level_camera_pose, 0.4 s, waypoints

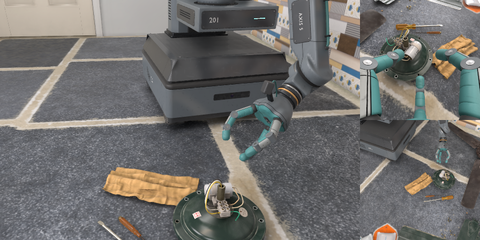R 140 360 588, -69 55 -47, -34 32 88, 62, tips 0 -39 147, 34 19 146, -34 20 146. Camera 527, 0 45 89, 100 -1 0
R535590397431555453466532588062t500500500i500500500m500500500

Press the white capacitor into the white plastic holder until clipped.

R535590397431555454466532588062i499500500
